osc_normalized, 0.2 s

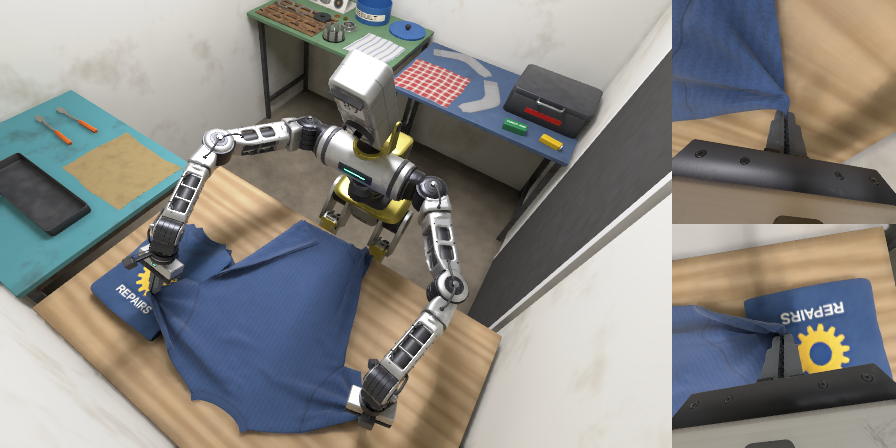R 677 -282 902, 44 -13 -89, 0 -99 14, 4. L 621 375 833, 19 9 -98, -25 97 4, 3. Base. Camera 819 322 1841, -53 -27 -80, -55 83 8

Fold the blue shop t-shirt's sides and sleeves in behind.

[0.016, -0.036, -0.014, -0.019, -0.006, -0.003, 0.93, 0.038, 0.031, -0.014, -0.008, -0.025, 0.002, 0.97, 0.000, 0.000, 0.000]
